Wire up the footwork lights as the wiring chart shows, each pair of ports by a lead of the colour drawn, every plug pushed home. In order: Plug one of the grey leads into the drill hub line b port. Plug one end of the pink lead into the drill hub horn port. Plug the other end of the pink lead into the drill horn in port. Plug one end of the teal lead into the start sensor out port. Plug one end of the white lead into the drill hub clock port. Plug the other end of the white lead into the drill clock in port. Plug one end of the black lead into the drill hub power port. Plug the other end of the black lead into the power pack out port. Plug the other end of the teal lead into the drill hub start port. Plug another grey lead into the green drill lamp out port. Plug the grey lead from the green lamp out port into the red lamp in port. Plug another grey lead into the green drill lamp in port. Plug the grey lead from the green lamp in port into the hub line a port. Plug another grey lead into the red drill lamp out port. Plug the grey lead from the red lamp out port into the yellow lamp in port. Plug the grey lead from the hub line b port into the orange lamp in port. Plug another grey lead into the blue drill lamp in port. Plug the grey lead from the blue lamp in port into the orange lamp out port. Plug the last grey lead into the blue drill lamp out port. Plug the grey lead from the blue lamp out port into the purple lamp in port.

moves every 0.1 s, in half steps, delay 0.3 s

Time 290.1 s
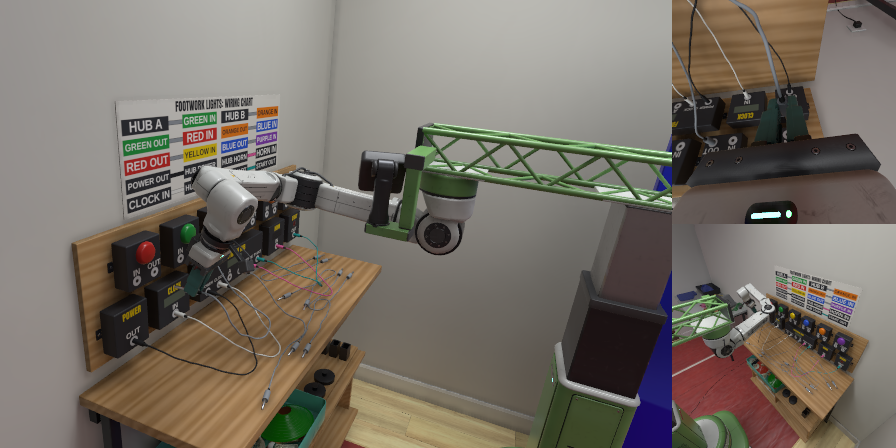C519 R431618466461591513468500405014e486576534

R448524521
R467514513501500503500
R481508507
R493502501
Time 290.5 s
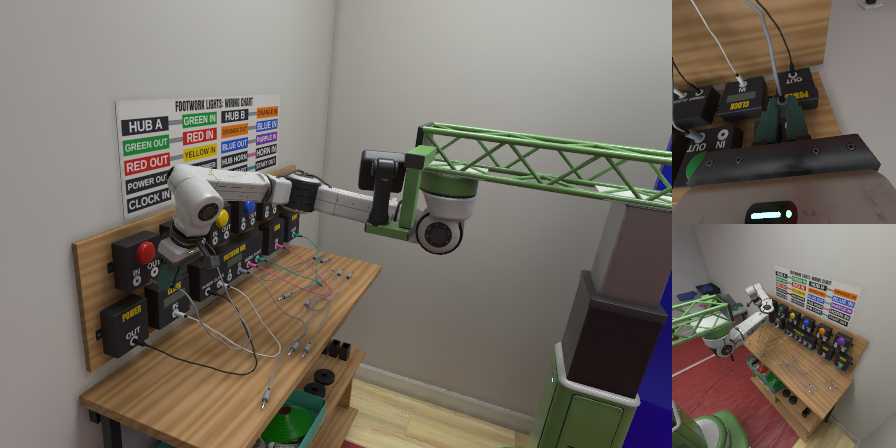C519 R416621473462591515464500407014e485578531

hold
hold
hold
hold
